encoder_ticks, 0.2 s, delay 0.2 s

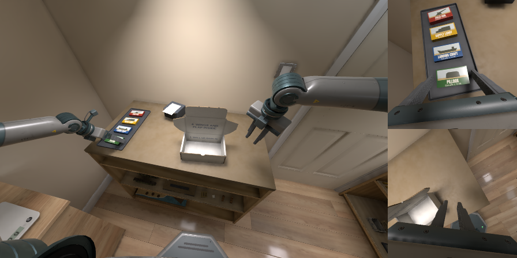R joints 105 48 -101 126 -93 81 -56, 532 -210 188, 19 1 -98, -70 -70 -14, 30. L joints 99 78 -124 102 -103 39 -161, 596 538 26, 45 -9 -89, -19 -98 0, 118. Torso joints 747. Base. Camera 137 9 614, 71 7 -71, 10 -100 0
3238,2589,898,3487,987,2973,1413,30,3178,2938,634,3209,875,2489,220,118,747,0,0,2048

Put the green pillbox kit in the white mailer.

3238,2589,898,3487,987,2972,1413,30,3175,2939,634,3209,870,2484,223,95,747,0,0,2048
